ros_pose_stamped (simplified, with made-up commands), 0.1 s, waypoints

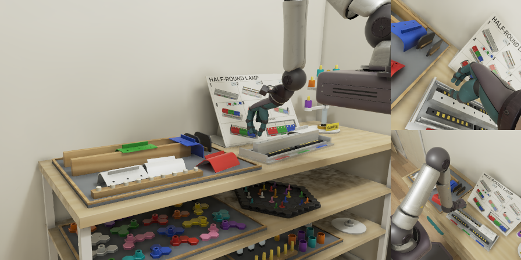R 475 47 88, 10 2 -99, 99 7 10, 15, tips 15 31 124, 23 62 125, 7 61 125, -10 40 66, -21 39 60. Base. Camera -448 905 369, 82 -53 -22, -54 -84 1
pose: {position: {x: 0.4748, y: 0.0471, z: 0.0878}, orientation: {x: 0.681, y: 0.731, z: 0.043, w: 0.029}}
gripper: {position: 0.0155}
thumb: {thumb_x: 0.0149, thumb_y: 0.0314, thumb_z: 0.1242}
index: {index_x: 0.0235, index_y: 0.0623, index_z: 0.1248}
middle: {middle_x: 0.0068, middle_y: 0.0613, middle_z: 0.1249}
ring: {ring_x: -0.0096, ring_y: 0.0400, ring_z: 0.0662}
little: {little_x: -0.0214, little_y: 0.0388, little_z: 0.0597}
base: {forward: 0.0000, left: 0.0000, turn_left: 0.000}

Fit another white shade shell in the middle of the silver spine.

pose: {position: {x: 0.4592, y: 0.1419, z: 0.0881}, orientation: {x: 0.680, y: 0.732, z: 0.035, w: 0.021}}
gripper: {position: 0.0161}
thumb: {thumb_x: 0.0148, thumb_y: 0.0307, thumb_z: 0.1244}
index: {index_x: 0.0235, index_y: 0.0624, index_z: 0.1248}
middle: {middle_x: 0.0068, middle_y: 0.0614, middle_z: 0.1249}
ring: {ring_x: -0.0102, ring_y: 0.0403, ring_z: 0.0653}
little: {little_x: -0.0213, little_y: 0.0388, little_z: 0.0598}
base: {forward: 0.0000, left: 0.0003, turn_left: 0.000}
